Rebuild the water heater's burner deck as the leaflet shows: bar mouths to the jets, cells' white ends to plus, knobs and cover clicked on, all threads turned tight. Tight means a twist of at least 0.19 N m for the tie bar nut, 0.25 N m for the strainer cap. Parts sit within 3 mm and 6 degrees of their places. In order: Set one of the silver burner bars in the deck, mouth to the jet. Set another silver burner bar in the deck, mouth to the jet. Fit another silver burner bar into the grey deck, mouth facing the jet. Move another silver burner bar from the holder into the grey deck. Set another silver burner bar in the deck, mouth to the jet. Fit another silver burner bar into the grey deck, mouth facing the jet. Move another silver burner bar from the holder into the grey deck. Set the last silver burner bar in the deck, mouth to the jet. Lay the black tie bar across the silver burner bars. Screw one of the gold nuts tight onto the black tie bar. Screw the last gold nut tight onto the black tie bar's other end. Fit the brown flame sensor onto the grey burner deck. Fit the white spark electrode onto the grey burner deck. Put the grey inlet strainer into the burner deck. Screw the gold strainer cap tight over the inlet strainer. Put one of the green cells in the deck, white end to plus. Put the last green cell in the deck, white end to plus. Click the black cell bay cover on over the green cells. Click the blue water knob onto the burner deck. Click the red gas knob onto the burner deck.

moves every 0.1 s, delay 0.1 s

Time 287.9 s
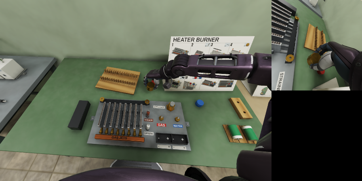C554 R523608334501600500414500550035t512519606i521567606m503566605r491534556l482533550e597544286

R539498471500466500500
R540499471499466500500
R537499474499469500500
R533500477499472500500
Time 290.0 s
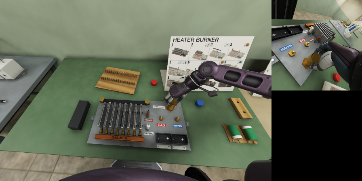C554 R548616316502600499402501480035t512519606i521567606m503566605r491534556l482533550e606553273

R499504500
R499505500
R499505499
R499504499
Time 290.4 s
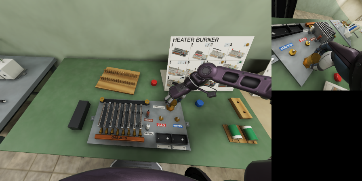C554 R548618316502600499402501480035t512519606i521567606m503566605r491534556l482533550e606554274

R499502499
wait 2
R499501500t500509499i499496500m500495499
Rt500503500i500499500m500499500
Rt500499500i500501500m500501500
Rt500497500i500504500m500504500
Rt500494499i500506500m500506500
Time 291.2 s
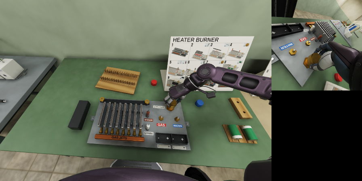C554 R548618316502600499402501480037t512517606i522568606m503567605r491534556l482533550e606554274

Rt500490498i499506499m501507500
Rt500494499i499500499m502502500
Rt500498499i499496499m502496500
Ri499495500m502495500
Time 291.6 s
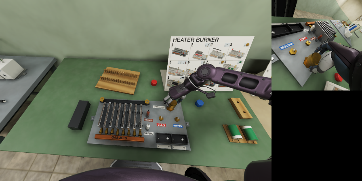C554 R548618316502600499402501480050t512509605i521572605m504572605r491534556l482533550e606554274

hold
hold
hold
R501500497i500499500
R507499487501500501500
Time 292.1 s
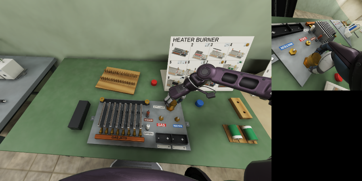C554 R548618316502600499402501480045t512511604i520568605m505568605r491534556l482533550e606554274

R511498481i500498500
R506498494501500501500i500499500m500497500
R497499515
R493500531m500493499e487499523
